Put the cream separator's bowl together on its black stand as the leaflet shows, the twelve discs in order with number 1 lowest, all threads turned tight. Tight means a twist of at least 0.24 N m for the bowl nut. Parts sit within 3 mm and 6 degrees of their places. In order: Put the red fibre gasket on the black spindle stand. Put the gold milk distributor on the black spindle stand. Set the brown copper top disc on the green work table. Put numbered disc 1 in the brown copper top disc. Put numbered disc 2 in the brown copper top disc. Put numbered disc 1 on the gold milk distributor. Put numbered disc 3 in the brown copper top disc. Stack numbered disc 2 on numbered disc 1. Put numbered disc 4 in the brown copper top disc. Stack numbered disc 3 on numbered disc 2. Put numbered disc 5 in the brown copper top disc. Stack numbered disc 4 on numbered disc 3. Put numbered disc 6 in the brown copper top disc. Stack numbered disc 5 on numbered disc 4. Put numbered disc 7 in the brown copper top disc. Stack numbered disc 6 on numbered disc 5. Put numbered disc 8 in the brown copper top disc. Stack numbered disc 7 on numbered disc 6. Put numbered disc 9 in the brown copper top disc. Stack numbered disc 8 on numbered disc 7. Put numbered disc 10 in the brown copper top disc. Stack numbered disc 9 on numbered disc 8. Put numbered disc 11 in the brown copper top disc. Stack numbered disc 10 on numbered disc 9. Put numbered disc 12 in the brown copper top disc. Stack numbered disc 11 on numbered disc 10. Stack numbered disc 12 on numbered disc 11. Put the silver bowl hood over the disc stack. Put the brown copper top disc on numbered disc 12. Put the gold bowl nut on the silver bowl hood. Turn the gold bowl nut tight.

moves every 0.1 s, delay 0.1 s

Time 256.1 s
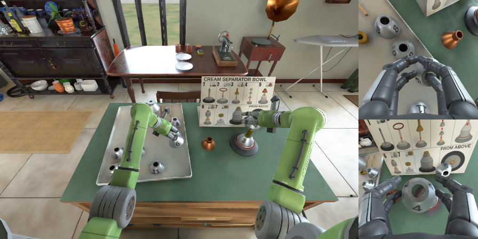C545 R589627370484569570598518504069t519457647i518543647m482545647r482455646e562611264 L492649370544586527578479441000t518506646i518493646m482490646r482509645e455614279

R501529499r500510500
R499524498m500489499r500511500 Li500504499
R499519498 Lt500498499
R500511498m500488499
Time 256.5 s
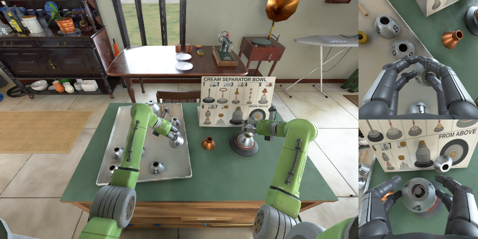C545 R590637370485570570598517504069t519457647i518543647m482545647r482455647e561615262 L492649370544586527578479441000t518505646i518493646m482490646r482509645e455614279

Rr500512500
hold
Rm500488499r500513499e505524509
Rm500487499e505524509
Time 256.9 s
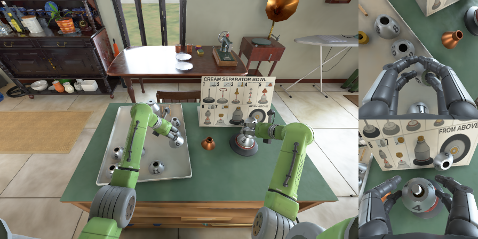C545 R590639370485569570598517504069t519457647i518543647m482545646r482455647e561615262 L492649370544586527578479441000t518506646i518493646m482490646r482509645e455614279

Rr500514499e505524509
Re505524509
Rm500486499e505524509
Rr500514499
Rr500515498
Rm500485499
R500501500
R501503500500500501500
R500503500m500484499r500516499
R499502499
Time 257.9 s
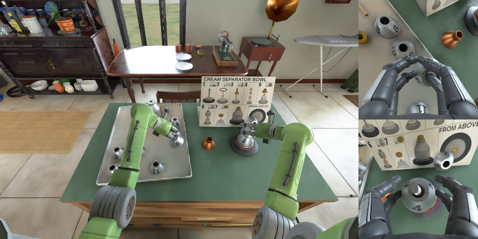C545 R590640371484569570598518504069t519457647i518543647m482545647r482455646e561615262 L492649370544586527578479441000t518506646i518493646m482490646r482509645e455614279

R498502499
R497501499m500483499 Li500503498
R497501499r500517499
R498501499r500517498
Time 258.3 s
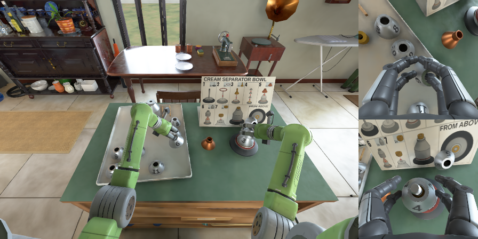C545 R589641371484569570598518504069t519457647i518543647m482545647r482455647e561616262 L492649370544586527578479441000t518506646i518493646m482490646r482509645e455614279

R499502498m500482498r500518498
R499504499500500499500
R500507499500500495500
R500509499500500491500m500481498r500518498
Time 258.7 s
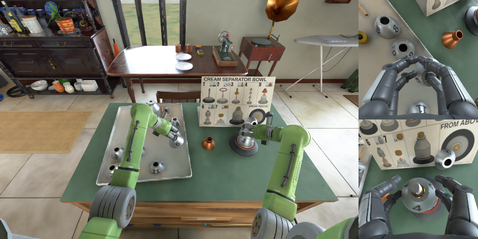C545 R589643371486570570599516504069t519457647i518543647m482545647r482455646e560617261 L492649370544586527578479441000t518506646i518493646m482490646r482509645e455614279

R500512498501500488500r500519498
R501514499501500488500
R500515499m500480498
R500514499500500497500
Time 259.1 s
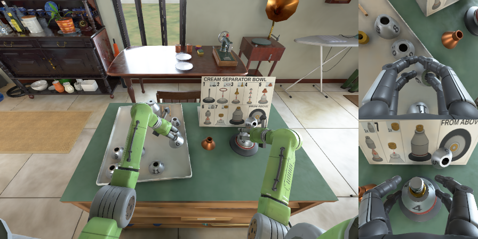C545 R590649371496571571600501504069t519457647i518543647m482545647r482456646e558620259 L492649370544586527578479441000t518506646i518493646m482490646r482509645e455614279

R500512499r500520498
R500509499 Li500504499
R499504499m500479498
R499502498
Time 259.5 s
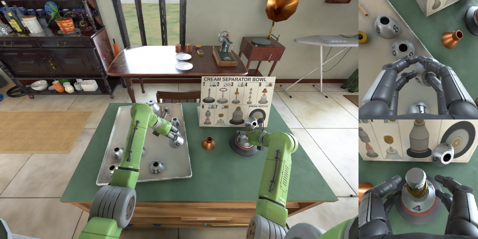C545 R590653371497571570600501504069t519457647i518543647m482545647r482456647e558621258 L492649370544586527578479441000t518506646i518493646m482490646r482509645e455614279

Rm500479497r500521497
hold
Rm500478497
hold
Rt500497500i500504500m500481498r500519498
Rt500491500i500509500m500487500r500512500
Rt500486500i500514500m500495501r500505501
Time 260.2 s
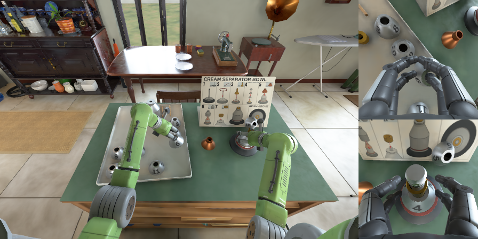C545 R590654371497571571600501504076t519454647i518546647m482545647r482455647e558621258 L492649370544586527578479441000t518506646i518493646m482490646r482509645e455614279

Rt500485500i500517500m500503503r500497503
Rt500488500m500506502r500494503
Rm500509501r500491501
Rm500512499r500488499
